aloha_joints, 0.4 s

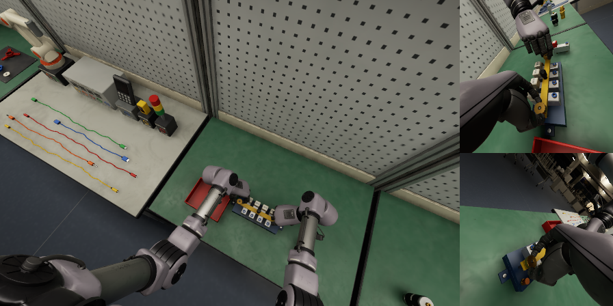R joints 19 -9 59 28 -93 -122, 421 -95 907, 7 8 -99, -53 85 3, 10, tips 13 28 124, 22 62 125, 5 43 70, -11 40 62, -27 37 57. L joints 7 -9 75 27 -73 -63, 421 91 906, -16 -6 -99, -49 87 3, 9, tips 14 -30 124, 22 -64 125, 5 -44 70, -11 -40 62, -27 -37 55. Torso joints 714. Base. Camera 215 30 1806, 39 21 -90, 47 -88 0
[0.130, -0.165, 1.310, 0.464, -1.277, -1.093, 0.10, 0.014, -0.030, 0.124, 0.022, -0.064, 0.125, 0.005, -0.044, 0.070, -0.011, -0.040, 0.062, -0.027, -0.037, 0.055, 0.338, -0.153, 1.032, 0.493, -1.627, -2.126, 0.10, 0.013, 0.028, 0.124, 0.022, 0.062, 0.125, 0.005, 0.043, 0.070, -0.011, 0.040, 0.062, -0.027, 0.037, 0.057, 0.714, 0.000, 0.000, 0.000]

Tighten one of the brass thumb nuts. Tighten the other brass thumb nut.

[0.290, -0.168, 1.103, 0.490, -1.562, -1.921, 0.00, 0.017, -0.045, 0.119, 0.021, -0.051, 0.121, 0.005, -0.044, 0.065, -0.011, -0.041, 0.057, -0.027, -0.038, 0.052, 0.164, -0.148, 1.279, 0.492, -1.348, -1.273, 0.00, 0.017, 0.042, 0.120, 0.021, 0.049, 0.120, 0.005, 0.044, 0.066, -0.011, 0.041, 0.057, -0.027, 0.038, 0.053, 0.714, 0.000, 0.000, 0.000]
